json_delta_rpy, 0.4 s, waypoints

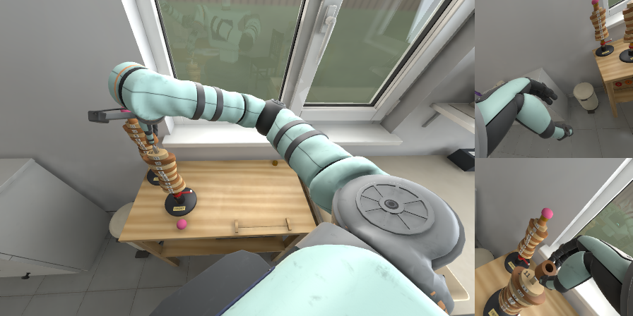R 501 -30 387, 8 19 -98, 97 -26 3, 20, tips 12 20 104, 17 54 105, 3 51 105. L 220 501 406, 0 -21 -98, -100 -1 0, 51, tips 12 -7 104, 18 -71 105, 3 -71 105. Base. Head -33 45. Camera 90 -41 682, 55 -38 -74, -54 -84 3

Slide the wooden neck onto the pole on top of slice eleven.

{"right": {"position": {"x": -0.5, "y": 2.7, "z": -10.3}, "rotation": {"roll": -1.3, "pitch": -0.4, "yaw": 0.1}, "grip": 0.06, "thumb": {"thumb_x": 0.0, "thumb_y": 12.9, "thumb_z": -3.1}, "index": {"index_x": -0.4, "index_y": -6.1, "index_z": -1.8}, "middle": {"middle_x": 0.6, "middle_y": -7.0, "middle_z": -3.0}}, "left": {"position": {"x": -0.2, "y": -0.9, "z": 0.4}, "grip": 0.64, "thumb": {"thumb_x": 0.1, "thumb_y": 0.5, "thumb_z": 0.0}, "index": {"index_x": 0.0, "index_y": -0.2, "index_z": 0.0}, "middle": {"middle_x": 0.0, "middle_y": -0.2, "middle_z": 0.0}}, "base": {"forward": 0.0, "left": -0.1, "turn_left": 0.0}}
